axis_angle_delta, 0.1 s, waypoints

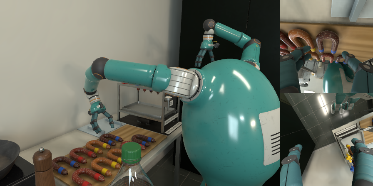R 329 -279 403, 0 0 -100, 0 100 0, 126, tips 0 -75 146, 12 74 147, -12 74 147. L 435 367 78, -57 -11 -82, 32 -94 -9, 82, tips 0 50 145, 12 -49 147, -12 -49 146. Base. Camera -476 757 504, 81 -54 -23, -55 -83 1

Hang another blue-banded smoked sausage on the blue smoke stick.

right position: 0.0 0.0 0.0; rotation: -0.19 0.97 0.12 0.1
left position: -0.3 -0.4 -2.5; rotation: -0.52 -0.05 -0.85 0.5; gripper: 8.1; thumb: 0.0 0.0 0.0; index: 0.0 0.0 0.0; middle: 0.0 -0.1 0.0
base: 0.0 0.0 0.0
